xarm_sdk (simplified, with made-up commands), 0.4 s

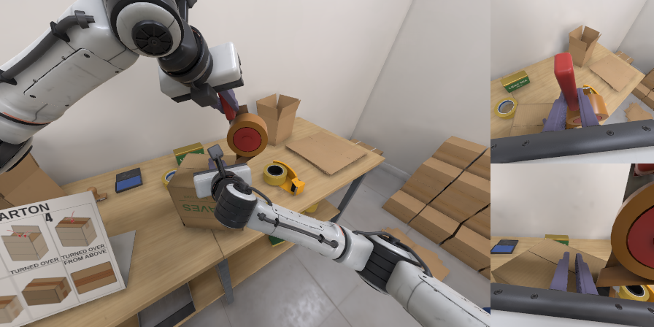R 558 128 263, 87 36 -33, 38 -92 -1, 14. L 561 74 439, 76 -17 -63, -1 -97 25, 22. Base. Camera 155 6 588, 78 5 -63, 7 -100 0
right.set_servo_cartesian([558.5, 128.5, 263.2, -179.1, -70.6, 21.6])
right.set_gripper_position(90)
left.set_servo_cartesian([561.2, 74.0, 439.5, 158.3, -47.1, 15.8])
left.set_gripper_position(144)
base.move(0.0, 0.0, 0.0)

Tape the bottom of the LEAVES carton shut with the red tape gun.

right.set_servo_cartesian([484.4, 117.0, 256.3, -180.0, -67.3, 21.8])
left.set_servo_cartesian([561.3, 85.9, 434.4, 156.8, -46.6, 16.9])
left.set_gripper_position(0)
base.move(-0.2, 0.0, 0.0)
